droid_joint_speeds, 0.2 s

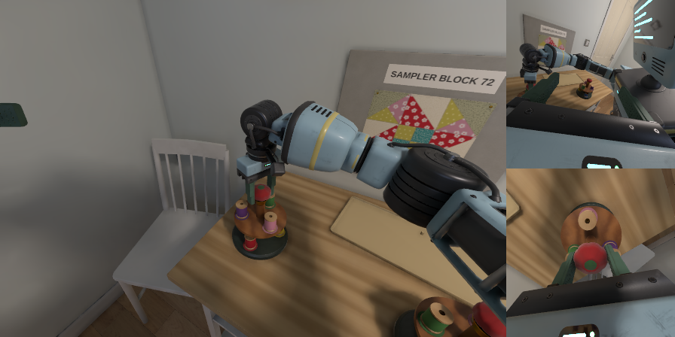R joints 114 19 -81 65 -96 97 -157, 621 -135 964, 0 -1 -100, -38 93 -1, 53. L joints 80 45 -7 120 -49 70 -12, 374 163 1277, -5 -100 -7, -99 4 12, 110. Torso joints 413. Base. Camera 197 -19 1339, 81 -18 -55, -22 -98 0

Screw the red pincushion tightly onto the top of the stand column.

[-0.02, -0.01, 0.05, -0.02, -0.02, 0.03, 1.67, 0.58, 0.00, 0.00, 0.00, 0.00, 0.00, 0.00, 0.00, 0.00, 0.000, 0.000, 0.000, 0.00]
